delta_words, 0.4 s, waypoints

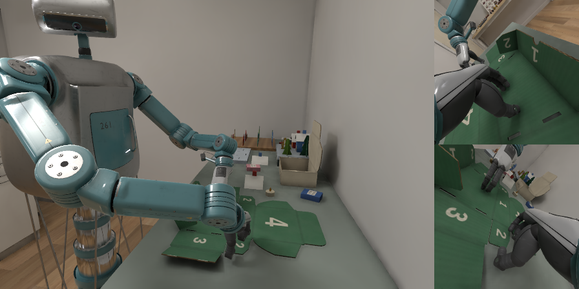R 57 398 546, 7 99 12, 49 -14 86, 28, tips 16 17 106, 16 77 107, 6 44 74. L 6 394 756, 1 100 0, 12 0 99, 49, tips 16 -16 124, 21 -81 125, 4 -79 125. Base. Camera 412, 0 23 97, 100 -1 0

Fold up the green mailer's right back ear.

R right 3 down 3 away 1 tipaway 0 open 1t500500500i500500500m500500500 L down 21 away 7 cw 1 open 18t491514499i500498500m500497501 B500500500
